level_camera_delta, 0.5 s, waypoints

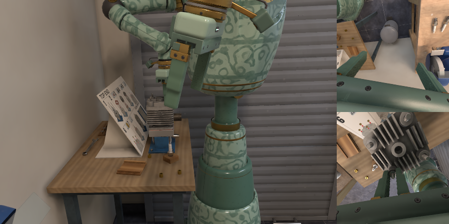R -14 260 994, 0 100 0, 38 0 93, 15. L 26 98 420, -24 96 11, -41 0 -91, 110. Base. Camera 485, -1 31 95, 100 4 0

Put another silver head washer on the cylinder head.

R500496500500500500515 L500500500 B500500500
